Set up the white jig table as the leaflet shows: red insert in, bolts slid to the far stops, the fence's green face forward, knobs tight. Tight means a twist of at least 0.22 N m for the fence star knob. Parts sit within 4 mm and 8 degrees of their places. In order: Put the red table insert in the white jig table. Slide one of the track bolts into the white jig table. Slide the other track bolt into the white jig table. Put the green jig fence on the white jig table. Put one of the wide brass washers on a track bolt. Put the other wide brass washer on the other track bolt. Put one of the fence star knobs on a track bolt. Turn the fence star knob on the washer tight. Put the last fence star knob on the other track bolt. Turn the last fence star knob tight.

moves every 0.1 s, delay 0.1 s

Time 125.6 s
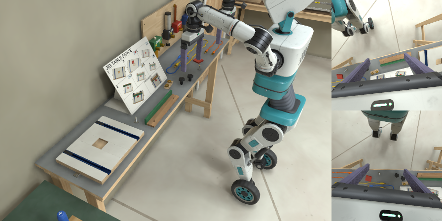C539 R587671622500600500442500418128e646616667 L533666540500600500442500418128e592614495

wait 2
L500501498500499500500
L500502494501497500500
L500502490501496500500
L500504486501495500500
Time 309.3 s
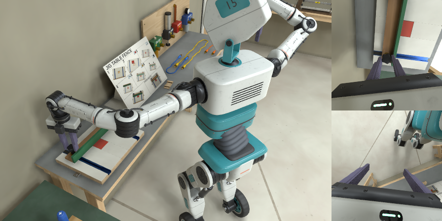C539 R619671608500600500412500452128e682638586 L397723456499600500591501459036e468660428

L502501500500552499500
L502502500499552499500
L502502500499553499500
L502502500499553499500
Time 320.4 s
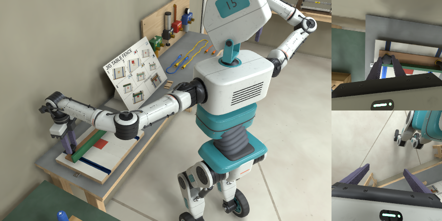C539 R619671608500600500412500452128e682638586 L398725457500600501521499598036e467662428

L500499500499500501510
hold
hold
L500499500
L500500500500496500500
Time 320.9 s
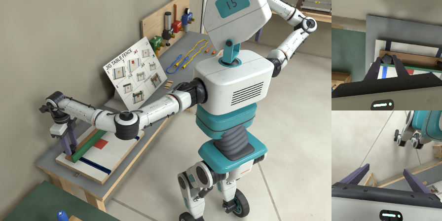C539 R619671608500600500412500452128e682638586 L398724457499600500521500598046e467662428

L500500501500478500500
L500500500500458500500
L500500500500449500500
L500500500500448500500
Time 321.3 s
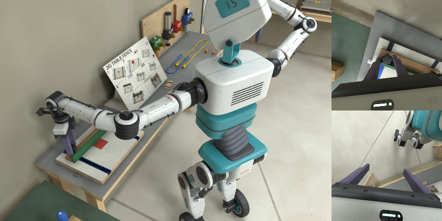C539 R619671608500600500412500452128e682638586 L398724457500600500477500597046e467662428

L500500500500448500500
L500500500500448500500
L500500500500448500500e500501500
L500500500500448500500
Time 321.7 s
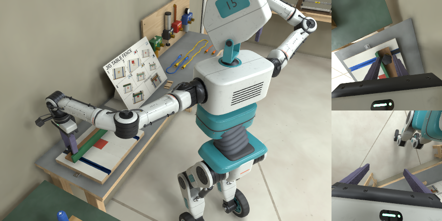C539 R619671608500600500412500452128e682638586 L398724457500600499414500551046e467661428

L500500500500448500500
L500500500500447500500
L500500500500447500500
L500500500501448500500e499503500
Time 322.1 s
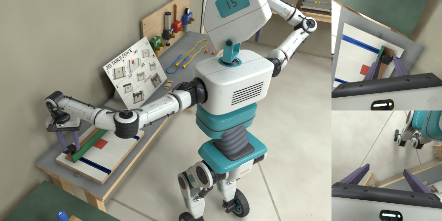C539 R619671608500600500412500452128e682638586 L398724457500600499404500473046e467661428

L500499500501448500500
L501500500500448500500
L500500500500448499500
L500500500500448499500
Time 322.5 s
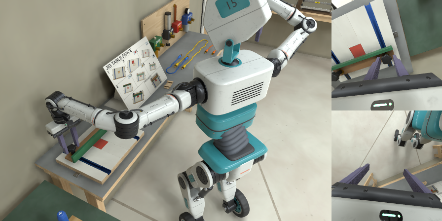C539 R619671608500600500412500452128e682638586 L398724457500600500453500412046e467661428

L500500500500448500500
L500500501500448500500
L500499500500448500500
L500500500500448500500
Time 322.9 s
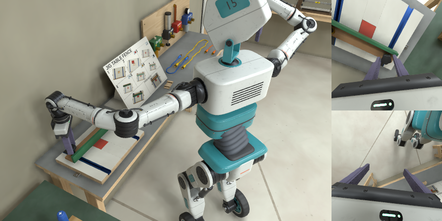C539 R619671608500600500412500452128e682638586 L398724457500600500531500405046e467660429

L500500500500448500500e501502499
L500500500500448500500
L500500500500447500500
L500500500500447500500
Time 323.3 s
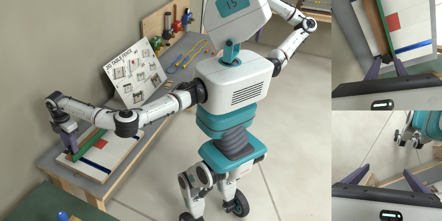C539 R619671608500600500412500452128e682638586 L398724457500600500590500457046e467660428

L500499500500448500500
L500500500500448500500
L500500500500448500500
L500500500500452501500e502501498
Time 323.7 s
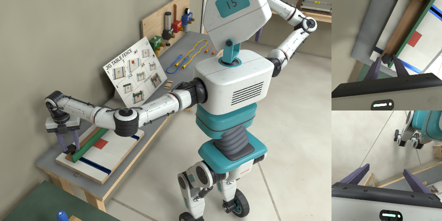C539 R619671608500600500412500452128e682638586 L398724457500600500593500535046e467659429

L500500500500470501500
L500500500500490500500
hold
L500500500500500500494
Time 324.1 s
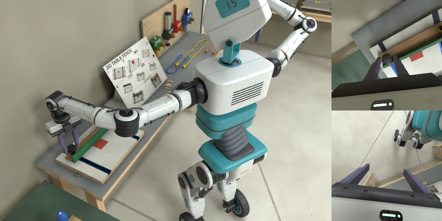C539 R619671608500600500412500452128e682638586 L398724457500600500574500567046e467659428

hold
L500500500500500500494
hold
L500500500500501500494
hold
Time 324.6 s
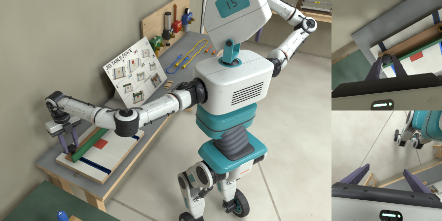C539 R619671608500600500412500452128e682638586 L398724457500600500574500567040e467659428

hold
hold
hold
L500500500500500500494
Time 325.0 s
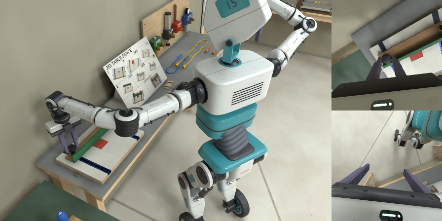C539 R619671608500600500412500452128e682638586 L398724457500600500575500566036e467659428

hold
L500500500500500500494
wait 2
L500500500500522500500
L500500500500544500500
L500500500500551500500
L500500500500552500500
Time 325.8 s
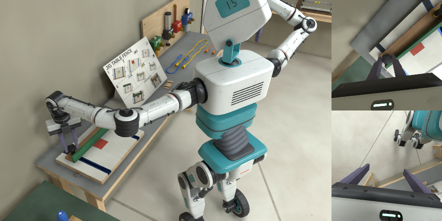C539 R619671608500600500412500452128e682638586 L398724457499600500596501529036e467659428

L500500500500552499500
L500500500500552499500
L500500500500553500500
L501500500500553500500
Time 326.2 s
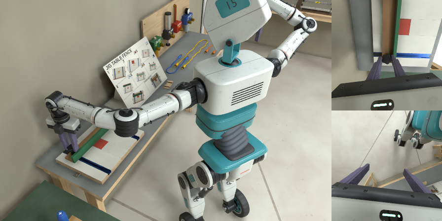C539 R619671608500600500412500452128e682638586 L397724457500600500587500451036e467659428

L501500500500552500500e497504501
L501500500499552499500
L500500500499552499500
L501500500500552500500
